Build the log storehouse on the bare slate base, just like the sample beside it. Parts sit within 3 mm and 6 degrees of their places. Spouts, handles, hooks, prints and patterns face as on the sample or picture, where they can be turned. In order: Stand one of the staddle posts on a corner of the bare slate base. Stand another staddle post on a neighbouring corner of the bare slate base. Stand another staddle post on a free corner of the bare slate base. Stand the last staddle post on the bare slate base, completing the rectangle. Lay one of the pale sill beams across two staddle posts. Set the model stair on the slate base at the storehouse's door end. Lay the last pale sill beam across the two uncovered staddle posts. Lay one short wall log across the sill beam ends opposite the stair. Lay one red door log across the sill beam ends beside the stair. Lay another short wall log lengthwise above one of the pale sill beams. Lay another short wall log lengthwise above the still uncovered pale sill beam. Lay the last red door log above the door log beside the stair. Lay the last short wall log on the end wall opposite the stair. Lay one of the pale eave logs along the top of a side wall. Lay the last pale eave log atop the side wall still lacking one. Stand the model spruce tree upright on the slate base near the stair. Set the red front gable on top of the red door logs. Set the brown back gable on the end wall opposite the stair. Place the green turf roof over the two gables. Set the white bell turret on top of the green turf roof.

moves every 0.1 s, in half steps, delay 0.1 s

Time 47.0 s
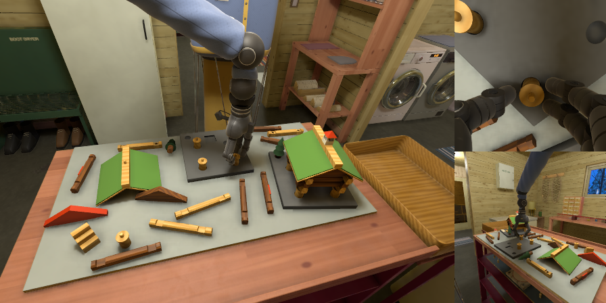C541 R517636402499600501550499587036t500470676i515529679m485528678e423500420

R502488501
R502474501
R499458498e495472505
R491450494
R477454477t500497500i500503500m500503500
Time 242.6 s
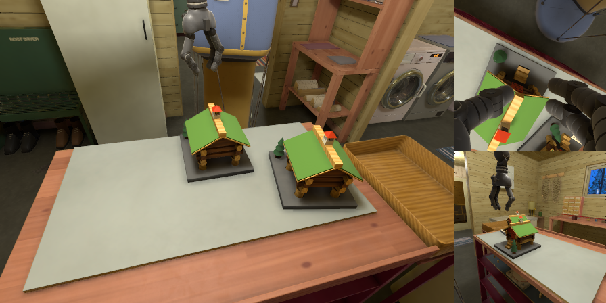C541 R486576449509600501578493562042t500467676i515532678m485532678e377453454

R503496503
hold
hold
hold
hold
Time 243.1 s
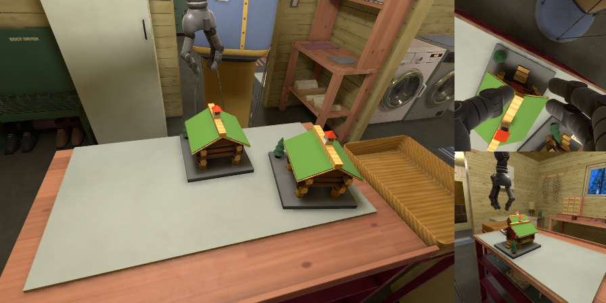C541 R486575449509600501578493562042t500467676i515532678m485532678e377453454

hold
hold
hold
hold
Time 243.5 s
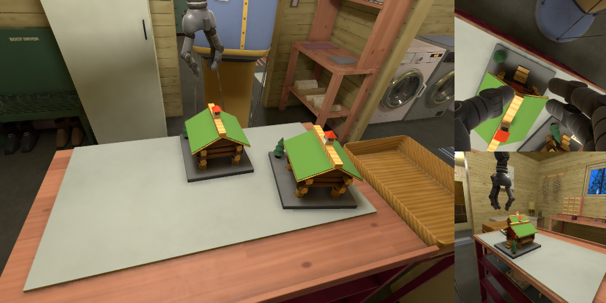C541 R486575449509600501578493562042t500467676i515532678m485532678e377453454

hold
